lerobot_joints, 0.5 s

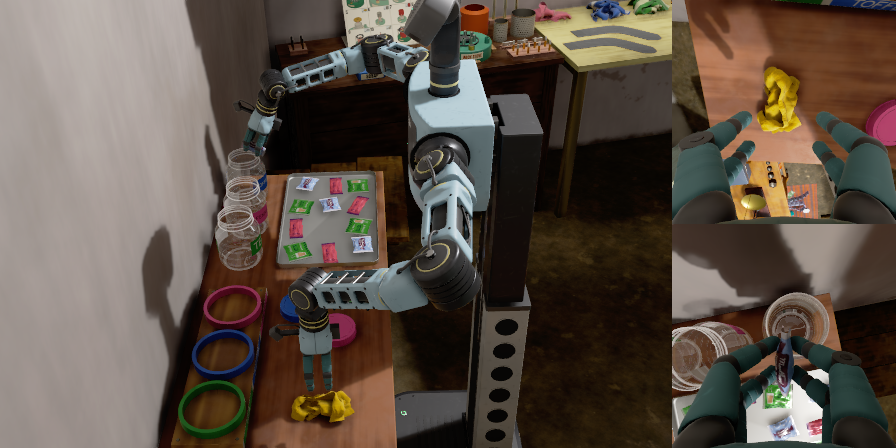R joints 63 70 -72 91 -112 64 -56, 558 -423 191, 38 -7 -92, -19 -98 0, 7, tips 19 -11 130, 19 12 130, -19 13 129, -19 -13 130. L joints 56 91 -85 121 -106 65 -52, 334 383 116, 0 0 -100, 6 -100 0, 66, tips 19 41 131, 19 -41 131, -19 -41 131, -19 41 131. Torso joints 876. Base. Camera 204 1458 1272, 6 -81 -59, -100 -3 -6
{"right_j1.pos": 63.0, "right_j2.pos": 69.9, "right_j3.pos": -72.0, "right_j4.pos": 90.8, "right_j5.pos": -111.8, "right_j6.pos": 63.6, "right_j7.pos": -55.5, "right_grip.pos": 6, "right_thumb_x.pos": 18.5, "right_thumb_y.pos": -10.7, "right_thumb_z.pos": 130.4, "right_index_x.pos": 18.6, "right_index_y.pos": 12.4, "right_index_z.pos": 129.7, "right_middle_x.pos": -18.6, "right_middle_y.pos": 12.5, "right_middle_z.pos": 129.5, "right_ring_x.pos": -18.6, "right_ring_y.pos": -12.9, "right_ring_z.pos": 129.8, "left_j1.pos": 55.9, "left_j2.pos": 90.9, "left_j3.pos": -85.4, "left_j4.pos": 121.3, "left_j5.pos": -106.2, "left_j6.pos": 64.9, "left_j7.pos": -52.3, "left_grip.pos": 59, "left_thumb_x.pos": 18.7, "left_thumb_y.pos": 41.2, "left_thumb_z.pos": 131.2, "left_index_x.pos": 18.6, "left_index_y.pos": -41.2, "left_index_z.pos": 131.3, "left_middle_x.pos": -18.6, "left_middle_y.pos": -41.1, "left_middle_z.pos": 131.4, "left_ring_x.pos": -18.6, "left_ring_y.pos": 41.1, "left_ring_z.pos": 131.4, "t1.pos": 876.5, "forward.pos": 0.0, "left.pos": 0.0, "turn_left.pos": 0.0}

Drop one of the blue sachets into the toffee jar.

{"right_j1.pos": 62.4, "right_j2.pos": 64.0, "right_j3.pos": -72.9, "right_j4.pos": 77.7, "right_j5.pos": -112.8, "right_j6.pos": 55.2, "right_j7.pos": -61.4, "right_grip.pos": 0, "right_thumb_x.pos": 18.5, "right_thumb_y.pos": -7.4, "right_thumb_z.pos": 129.3, "right_index_x.pos": 18.6, "right_index_y.pos": 7.2, "right_index_z.pos": 127.8, "right_middle_x.pos": -18.6, "right_middle_y.pos": 8.4, "right_middle_z.pos": 127.9, "right_ring_x.pos": -18.6, "right_ring_y.pos": -8.5, "right_ring_z.pos": 128.5, "left_j1.pos": 55.9, "left_j2.pos": 91.0, "left_j3.pos": -85.5, "left_j4.pos": 121.3, "left_j5.pos": -106.3, "left_j6.pos": 64.8, "left_j7.pos": -52.3, "left_grip.pos": 60, "left_thumb_x.pos": 18.7, "left_thumb_y.pos": 41.1, "left_thumb_z.pos": 131.3, "left_index_x.pos": 18.6, "left_index_y.pos": -41.3, "left_index_z.pos": 131.3, "left_middle_x.pos": -18.6, "left_middle_y.pos": -41.7, "left_middle_z.pos": 131.5, "left_ring_x.pos": -18.6, "left_ring_y.pos": 41.2, "left_ring_z.pos": 131.3, "t1.pos": 876.7, "forward.pos": 0.1, "left.pos": -0.1, "turn_left.pos": 0.0}
